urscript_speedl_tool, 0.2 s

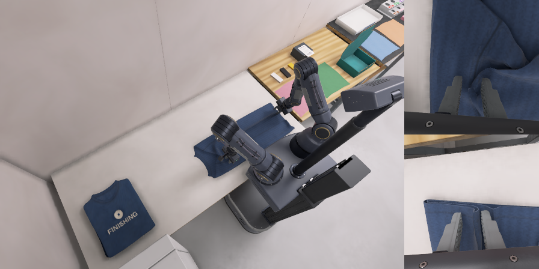R 586 1328 908, -18 95 26, 54 31 -78, 25. L 219 1323 525, 1 100 -1, -56 1 83, 26. Base. Camera 1355, 4 88 47, 100 -4 0

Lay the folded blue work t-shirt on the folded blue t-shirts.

speedl(in_tool([-0.002, 0.079, -0.020, -0.47, 0.01, 0.00]), a=5) # right
rq_move(196) # right
speedl(in_tool([0.001, -0.072, -0.018, 0.26, 0.02, 0.00]), a=5) # left
rq_move(196) # left
set_base([0.000, 0.000, 0.00])
